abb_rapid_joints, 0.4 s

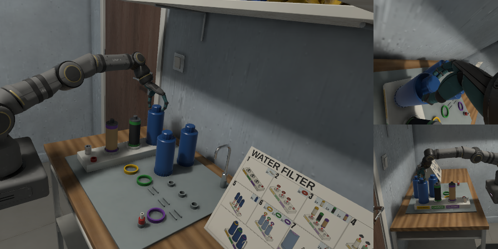R joints -24 65 -26 27 -12 77 72, 663 92 224, 0 -1 -100, 57 -82 1, 53, tips 12 7 105, 20 72 105, 5 72 105. Torso joints 573. Base. Camera 66 -805 608, 61 69 -39, 78 -62 12
MoveAbsJ [-24.4,64.6,-25.7,27.5,-12.2,77.2,72.0], vmax, fine, tool0;
g_MoveTo 53.0;
Set_thumb [12.1,6.6,104.8];
Set_index [20.1,72.1,105.4];
Set_middle [5.3,72.2,105.2];
Set_torso [572.9];
Set_base [0.0,0.0,0.0];

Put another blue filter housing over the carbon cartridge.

MoveAbsJ [-26.0,50.2,-22.5,48.8,-13.1,60.0,56.2], vmax, fine, tool0;
g_MoveTo 52.1;
Set_thumb [11.6,6.7,104.8];
Set_index [20.0,71.9,105.4];
Set_middle [5.7,72.3,105.2];
Set_base [-0.1,-0.1,0.0];
